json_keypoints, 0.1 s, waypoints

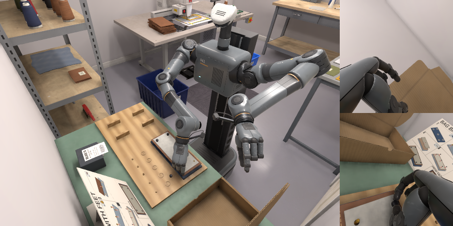R 594 238 45, 3 1 -100, 84 54 3, 3, tips 17 31 107, 25 56 109, 6 45 64, -14 43 56. L 578 495 343, 47 51 -72, -49 -53 -70, 29, tips 17 -15 124, 26 -78 125, 6 -44 75, -13 -40 67. Base. Camera 997 610 884, -50 -56 -66, -74 67 -1
{"right": {"points": [590.7, 236.8, 164.5, 585.0, 231.7, 44.2, 604.0, 244.0, 45.0], "thumb": [16.7, 31.4, 107.0], "index": [24.8, 56.3, 108.7], "middle": [5.6, 44.6, 63.8], "ring": [-13.6, 42.7, 56.0]}, "left": {"points": [521.7, 433.8, 429.5, 566.1, 482.5, 326.2, 590.1, 508.3, 360.4], "thumb": [16.5, -15.1, 123.7], "index": [26.3, -77.8, 125.3], "middle": [5.6, -43.6, 75.2], "ring": [-13.1, -40.1, 66.8]}, "base": [0.0, 0.0, 0.000]}

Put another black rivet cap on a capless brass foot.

{"right": {"points": [590.7, 236.8, 170.5, 584.0, 231.0, 50.2, 604.9, 244.6, 51.0], "thumb": [16.7, 29.4, 107.0], "index": [24.8, 58.3, 108.7], "middle": [5.6, 44.2, 63.8], "ring": [-13.4, 42.2, 56.4]}, "left": {"points": [522.9, 434.2, 430.8, 567.1, 482.1, 327.1, 591.2, 507.8, 360.7], "thumb": [16.6, -14.9, 123.7], "index": [26.6, -77.8, 125.2], "middle": [5.6, -43.7, 75.3], "ring": [-13.1, -40.1, 66.3]}, "base": [0.1, 0.0, -0.001]}
